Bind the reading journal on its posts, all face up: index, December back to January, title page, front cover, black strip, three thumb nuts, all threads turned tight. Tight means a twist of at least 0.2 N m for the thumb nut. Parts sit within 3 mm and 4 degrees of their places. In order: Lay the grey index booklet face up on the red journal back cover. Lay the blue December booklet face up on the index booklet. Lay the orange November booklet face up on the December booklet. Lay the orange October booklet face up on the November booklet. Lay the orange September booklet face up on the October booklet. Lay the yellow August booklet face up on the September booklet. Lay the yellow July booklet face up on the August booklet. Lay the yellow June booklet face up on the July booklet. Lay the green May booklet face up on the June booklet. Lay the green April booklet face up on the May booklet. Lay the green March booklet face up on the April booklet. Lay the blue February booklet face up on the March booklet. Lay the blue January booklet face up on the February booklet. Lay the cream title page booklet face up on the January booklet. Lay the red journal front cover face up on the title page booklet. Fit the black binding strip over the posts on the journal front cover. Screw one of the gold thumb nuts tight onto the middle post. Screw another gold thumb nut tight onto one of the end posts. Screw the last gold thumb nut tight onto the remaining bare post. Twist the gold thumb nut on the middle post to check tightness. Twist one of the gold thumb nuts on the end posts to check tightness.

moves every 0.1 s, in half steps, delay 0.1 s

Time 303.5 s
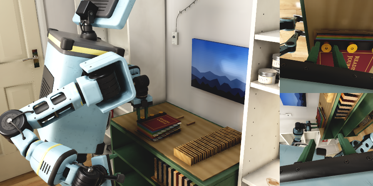C520 R475660493536531588515591462060e394611479 L498684642500600500592500540033e447613697

hold
L500500500500548500467
L500500500500596500500
L500500500500612500500e511478503
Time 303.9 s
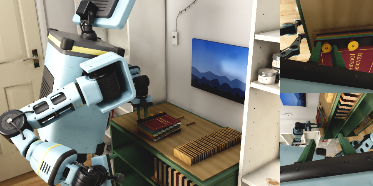C520 R475660493536531588515591462060e394611479 L498684642500600500600500506025e447611697

L500500500500612500500
L500500500500612500500
L500500500500614500500e511478501
L500500500500614500500
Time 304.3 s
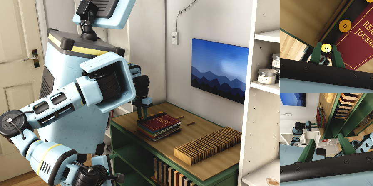C520 R475660493536531588515591462060e394611479 L498684642500600500562500422025e450607698

L500500500500614500500
L500500500500612500500e511478501
L500500500500614500500
L500500500500614500500
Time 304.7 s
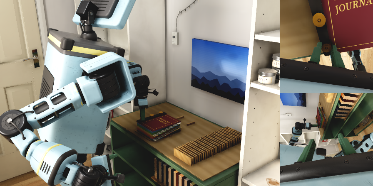C520 R475660493536531588515591462060e394611479 L498684642500600500482500402025e452602698

L500500500500614500500e510478499
L500500500500614500500
L500500500500612500500
L500498500500614500500e510478497
